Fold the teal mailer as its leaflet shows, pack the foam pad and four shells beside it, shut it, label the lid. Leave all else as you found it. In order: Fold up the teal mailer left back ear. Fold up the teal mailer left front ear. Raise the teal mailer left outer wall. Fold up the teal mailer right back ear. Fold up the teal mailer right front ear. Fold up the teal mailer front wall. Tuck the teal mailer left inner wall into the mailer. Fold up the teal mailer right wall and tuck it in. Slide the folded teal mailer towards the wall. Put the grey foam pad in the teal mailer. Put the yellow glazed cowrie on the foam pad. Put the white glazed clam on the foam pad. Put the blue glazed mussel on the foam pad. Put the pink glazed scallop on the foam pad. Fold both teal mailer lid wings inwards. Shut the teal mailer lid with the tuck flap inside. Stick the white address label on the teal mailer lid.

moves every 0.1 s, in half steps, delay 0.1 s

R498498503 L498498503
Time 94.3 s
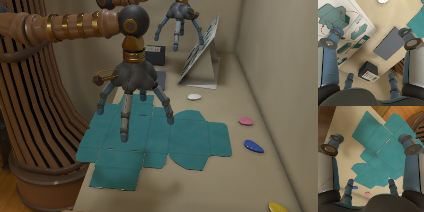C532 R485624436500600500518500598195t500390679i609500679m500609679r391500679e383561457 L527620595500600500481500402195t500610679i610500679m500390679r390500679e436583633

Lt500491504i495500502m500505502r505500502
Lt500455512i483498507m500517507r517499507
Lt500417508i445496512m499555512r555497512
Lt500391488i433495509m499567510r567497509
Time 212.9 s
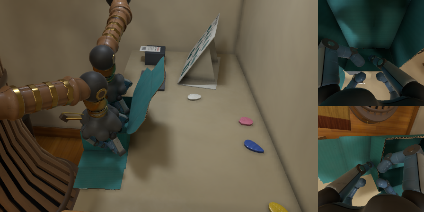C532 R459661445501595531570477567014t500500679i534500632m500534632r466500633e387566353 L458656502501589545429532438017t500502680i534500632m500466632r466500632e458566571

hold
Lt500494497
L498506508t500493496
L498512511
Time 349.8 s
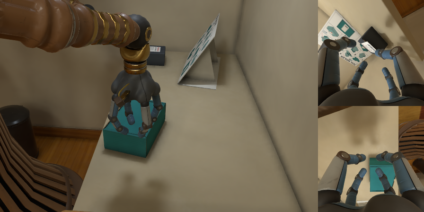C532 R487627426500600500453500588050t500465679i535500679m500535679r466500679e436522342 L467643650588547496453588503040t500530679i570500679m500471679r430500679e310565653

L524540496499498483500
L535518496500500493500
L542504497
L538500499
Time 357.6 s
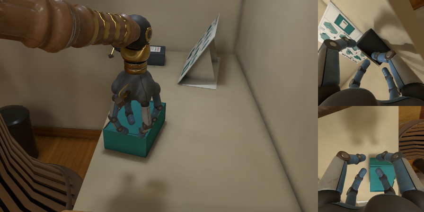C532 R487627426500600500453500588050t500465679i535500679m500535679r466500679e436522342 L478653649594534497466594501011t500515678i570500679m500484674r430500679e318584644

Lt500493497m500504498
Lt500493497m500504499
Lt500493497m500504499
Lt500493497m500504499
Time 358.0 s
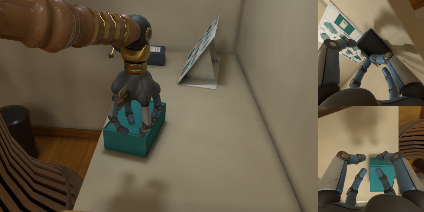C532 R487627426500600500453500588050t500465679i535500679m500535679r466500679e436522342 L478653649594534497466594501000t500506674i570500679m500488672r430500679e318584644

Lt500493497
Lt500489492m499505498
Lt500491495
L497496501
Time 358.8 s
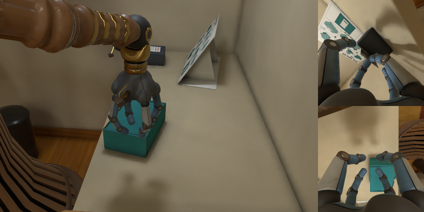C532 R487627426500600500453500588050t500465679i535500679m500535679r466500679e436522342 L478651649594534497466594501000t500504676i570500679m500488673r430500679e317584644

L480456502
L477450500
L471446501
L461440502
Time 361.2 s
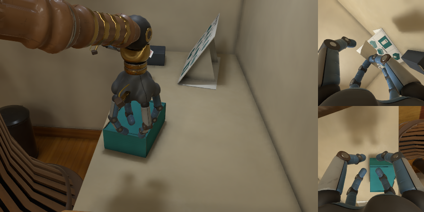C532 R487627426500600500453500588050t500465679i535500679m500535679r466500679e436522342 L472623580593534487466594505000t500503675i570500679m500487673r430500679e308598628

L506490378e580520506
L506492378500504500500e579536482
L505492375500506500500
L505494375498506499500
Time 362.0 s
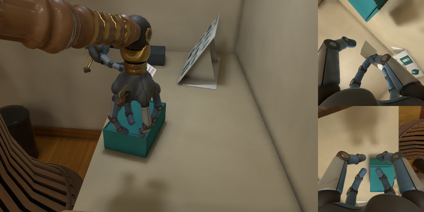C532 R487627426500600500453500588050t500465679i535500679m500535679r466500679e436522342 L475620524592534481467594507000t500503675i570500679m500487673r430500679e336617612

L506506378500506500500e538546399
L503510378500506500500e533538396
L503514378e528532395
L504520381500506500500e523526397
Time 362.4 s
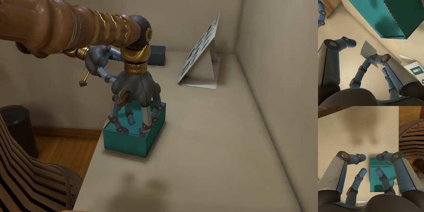C532 R487627426500600500453500588050t500465679i535500679m500535679r466500679e436522342 L477623497591534478467594509000t500503675i570500679m500487673r430500679e345627590

L504524385498506499500
L502526408498506499500e518512431
L501526437e518504462
L499516471e514500485
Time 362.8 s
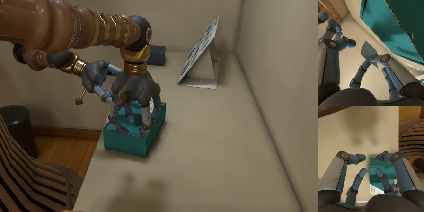C532 R487627426500600500453500588050t500465679i535500679m500535679r466500679e436522342 L478628474591534474467594510000t500503675i570500679m500487673r430500679e349632570

L498504496500502500500e505500496
Le500502500
L498498503
hold
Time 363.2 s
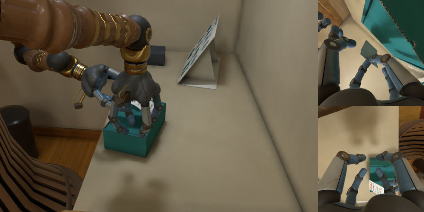C532 R487627426500600500453500588050t500465679i535500679m500535679r466500679e436522342 L478630472590534474467594510000t500503675i570500679m500487673r430500679e351632569

hold
R516508543498500499500 L493504503
R534518586498500496500 L490510505e509496517
R545524604499500495500 L487520506e516494528
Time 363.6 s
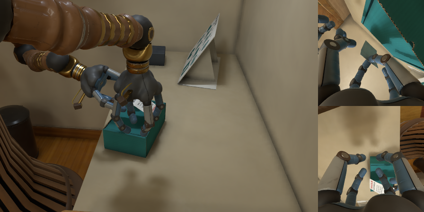C532 R490629432501600500453501588050t500465679i535500679m500535679r466500679e440524344 L477630472590534474467594510000t500503675i570500679m500487673r430500679e351632569

R544524601499500495500 L483526509e519492535
R539522598499498495500 L480524506e519492537
R533520592499498495500 L479522504499500502500e523490532
R518524574499500495500 L484520504502500508500e520494517
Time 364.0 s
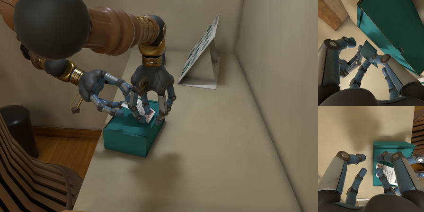C532 R500634454504600498453503588050t500465679i535500679m500535679r466500679e460532360 L475636473590534474467594510000t500503675i570500679m500487673r430500679e355630577

R502528555 L488516504505500515500e515498502
R485530536 L489512503506500518500
R478530524 L490512501504500516500
R480528514 L493508500503502511500
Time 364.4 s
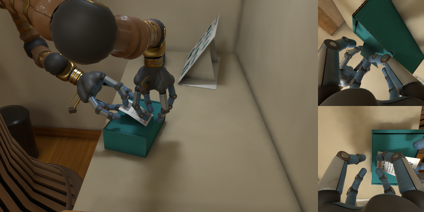C532 R500641465505600497453505588050t500465679i535500679m500535679r466500679e469539371 L472640474586544475458590513000t500503675i570500679m500487673r430500679e358629579

R487524506 L496500502501500503500
R491522504
R491520504
R493518500m499502501
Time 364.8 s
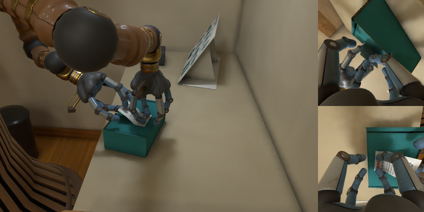C532 R498646466505600498453504588048t500465679i533499678m500533678r466500679e469543372 L472641474585547475455588513000t500503675i570500679m500487674r430500679e358629578

R497514498499500497500
R498514499i504503502m501504502
Rm502505502
Ri505504503m502506503 Lt500510505m500497500
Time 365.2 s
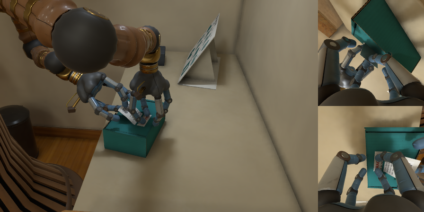C532 R497646466505600498453504588047t500465679i532498677m499532677r466500679e469543372 L472641474585547475455588513000t500503675i570500679m500487674r430500679e358629578

Ri505504503 Lt500505502
Ri506505504m502507504
Lt500505501m500497500
Ri507505504m502508504 Lm500497500
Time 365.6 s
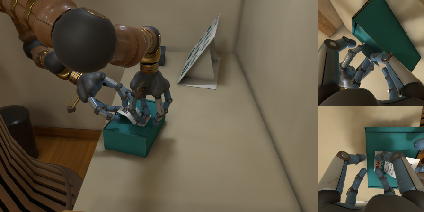C532 R497646466505600498453504588047t500465679i532498677m499532677r466500679e469543372 L471641474585547475455588513004t500508677i570500679m500484674r430500679e358629578

Ri507505504m502508504 Lt500505501m500497500
Ri508505504 Lt500505501m500497500
Ri508506504m503509504 Lt500505501m500497500
Rm503509505 Lt500505501m500497500
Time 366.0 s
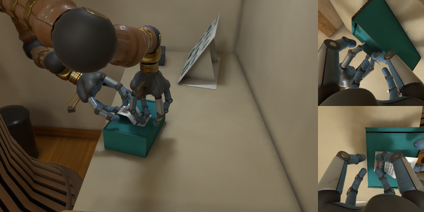C532 R497646466505600498453504588048t500465679i533499678m500533678r466500679e469543372 L472641474585547475455588513014t500515679i570500679m500481673r430500679e358630578

Ri509506504 Lt500510504m500497500
Rm502510505 Lt500510504m500497500
Ri509506504m502510505 Lt500510504
Lt500510503
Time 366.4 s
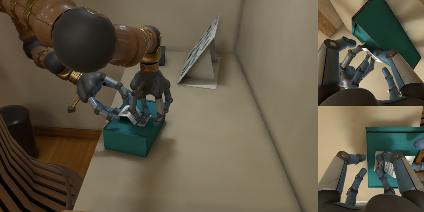C532 R498646466505600498453504588048t500465679i533499678m500533678r466500679e469543372 L472641474585547475455588513028t500525683i570500679m500478673r430500679e358630578

Ri510506505m502511505 Lt500508503
Lt500506502
L497500501t500502501
Rm501512504 L497498501t500501501
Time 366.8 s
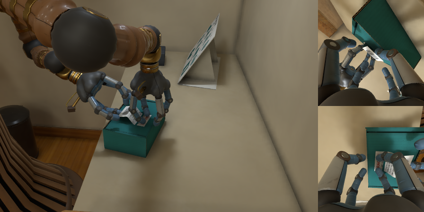C532 R498646466505600498453504588048t500465679i533500679m500533679r466500679e469543372 L472640474585547475455588513033t500530685i570500679m500477673r430500679e358629578

Ri511505504 L495496501t500498500
L493494503t500497500
Rm501512504 L492496502t500496499
Ri512505504 L491498504t500497500
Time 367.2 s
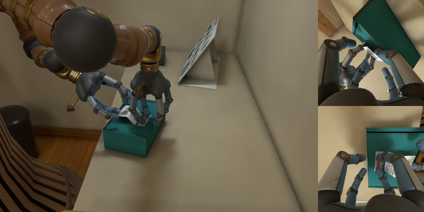C532 R498646466505600498453504588049t500465679i533501679m500534679r466500679e469543372 L471640474585547475455588513031t500528685i570500679m500477673r430500679e358629578

Rm501513504 L491498504t500499500
Ri512504504m501513505 L491498504t500502500
L491500504t500503500
Ri513504504 L491500504t500502499
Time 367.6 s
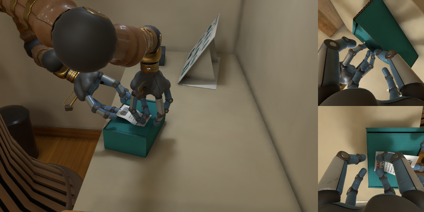C532 R498646466505600498453504588049t500465679i534501678m501534678r466500679e469543372 L469640475585547475455588513031t500527685i570500679m500477673r430500679e359629580

L489498503t500502499
Ri512503504m500513505 L488496504
L486496503t500499499
Ri511501504 L485498502t500496499
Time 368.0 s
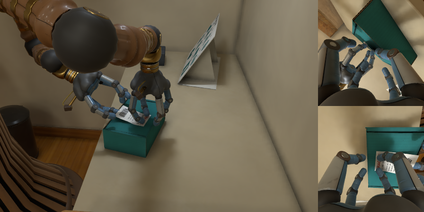C532 R498645466505600499453504588050t500465679i536502679m502535679r466500679e469543372 L468640475585546475456589513035t500532685i570500679m500477673r430500679e359629582

Rm498512504 L484498504t500495500
Ri508500504m498511504 L484496504t500495500
Ri508499504 L485496502t500495500e510496511
Ri507499504m497510504 Lt500494498
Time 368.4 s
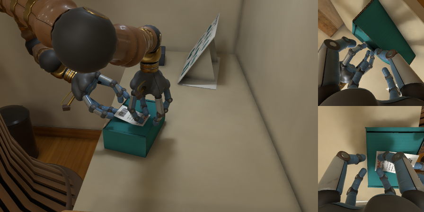C532 R497645466505600499453503588052t500465679i537503679m502537679r466500679e469543372 L467640476585546475456589513033t500529686i570500679m500477673r430500679e359628583

Ri507498503
Ri507497503m497509503 Lt500500499
Ri507497503m497509503 Lt500502499
Ri506497503 Lt500502499e509498505
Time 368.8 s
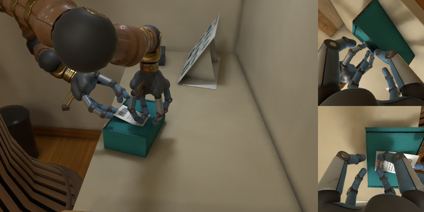C532 R497645466505600499453503588051t500465679i537502679m501536679r466500679e469543372 L466640476585546475456589513031t500528685i570500679m500477673r430500679e360628584

Ri506496503m497509503 Lt500502499e525492513
Rm497509503 Lt500496497m500503500e536488517
Ri506496503 Lt500493496e540486519
Ri506496503 Lt500491496e544484520
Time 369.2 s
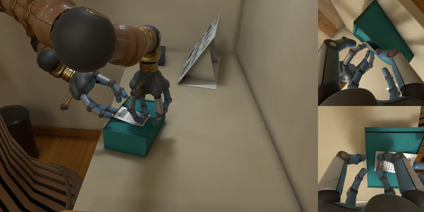C532 R497646467505600498453504588050t500465679i536502679m500535679r466500679e469543372 L465640476585547475455588513030t500527683i570500679m500478673r430500679e365626587

Rm497509504 L499500502m500503500e546482521
Ri506495503 Lm500503500e547480519
Lt500499499e550478518
Rm497509504 Lm500503500e552476518
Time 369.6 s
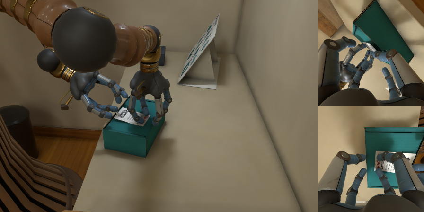C532 R497646467504600498453504588050t500465679i536501679m500535679r466500679e469543372 L465640476585547475455588513019t500520680i570500679m500482674r430500679e374622591

Rm497509504 Lm500503500e552474518
Lm500503500e553470516
Ri505495503 Lm500503500e545474511
Lm500501501
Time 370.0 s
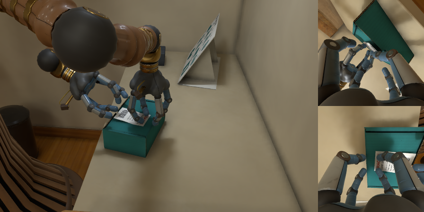C532 R497646467504600499453503588050t500465679i536501679m500535679r466500679e469543372 L465640476585546475455589513016t500520679i570500679m500485674r430500679e386617595

hold
Ri505494503 Lm500499501
Lm500498502
hold
Rm498509504 L500498500
L504498500503500511500m500498502
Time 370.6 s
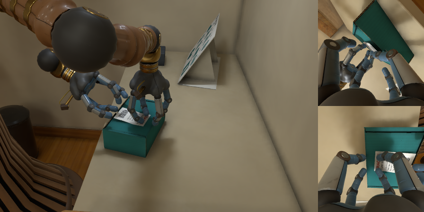C532 R497646467504600499453503588050t500465679i535501679m500535679r466500679e469543372 L465640476585547475455588513017t500520679i570500679m500484676r430500679e389615595

L508496498507500523500
Ri505494503 L509494496510500530500
Rm498510504 L508494498509500531500m500498501
L505494499508500528500
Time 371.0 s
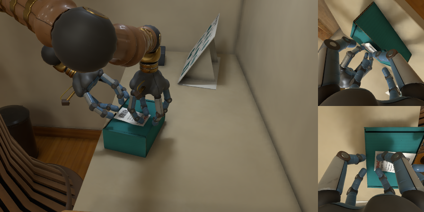C532 R497646467504600499453503588049t500465679i535500679m500534679r466500679e469543372 L467640475577559478443580517019t500520679i570500679m500482678r430500679e391616591

L503496499508500526500
L497498501506500520500
Ri505493503 L491498504503500514500
hold
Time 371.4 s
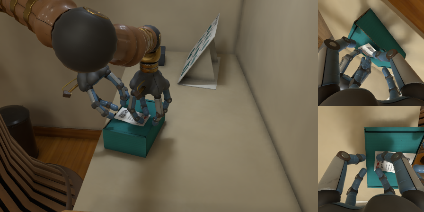C532 R497646467504600499453503588050t500465679i535500679m500534679r466500679e469543372 L467639475564574482429567521020t500520679i570500679m500480678r430500679e394616584

L496500502501500503500
Le508496502
Rm499510504
hold
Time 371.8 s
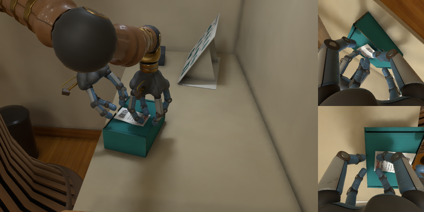C532 R497646467504600498453503588049t500465679i535500679m500534679r466500679e469543372 L466639476561577482426564522020t500520679i570500679m500480678r430500679e395616584

hold
hold
Rm499511504
L502500501
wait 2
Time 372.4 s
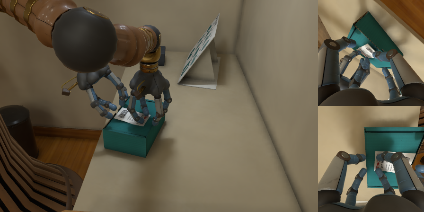C532 R497646467504600498453503588050t500465679i535500679m500534679r466500679e469543372 L466639476562577482426564522020t500520679i570500679m500480678r430500679e395616584

hold
R487514499499500497500i505492502 L491486523
R471512501 L487472548
R461512507500500500500 L498464573501500503500
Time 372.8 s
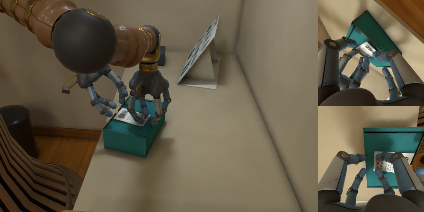C532 R495646467504600499453503588049t500465679i533497679m497534679r466500679e469544372 L465638479562577482427564522020t500520679i570500679m500480678r430500679e395616585

R456510511m504512504 L508460591503500507500e496474568
R456510511499498502500i508502503 L516460601502500508500e497468575
R458510512i507504503m506512504 L521462604502500508500
R457510514499500502500i507505503 L530470605503500511500
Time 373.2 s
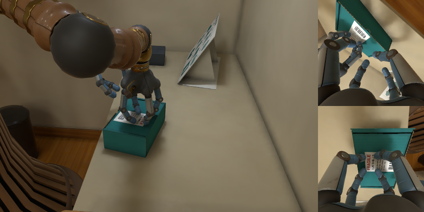C532 R488646469503600499453502588051t500465679i534492679m497536679r466500679e468545371 L468629498558579482424561523020t500520679i570500679m500480678r430500679e392611600

R457510514i507506503m505510503 L538476603503500514500
R458510512i506503502m505509503 L546482602505500515500
R458510512i506504502 L548486602505500515500e510458553
R457510514i506505502m504507503 L548488602505500515500e512456549
